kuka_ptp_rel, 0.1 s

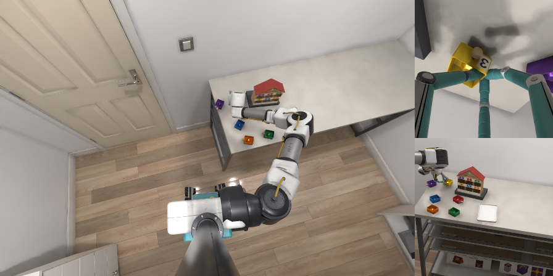R joints 76 40 -115 87 35 -46 0, 747 -255 51, 57 -8 -82, 15 99 0, 0, tips 0 -7 199, 4 4 199, -4 4 199. Torso joints 504. Base. Camera 35 -12 1153, 36 -3 -93, -9 -100 0

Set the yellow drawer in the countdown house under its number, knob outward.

PTP_REL {A1 0.86, A2 3.93, A3 -0.83, A4 5.20, A5 -1.79, A6 -1.22, A7 0.93}
GRIP(19.2)
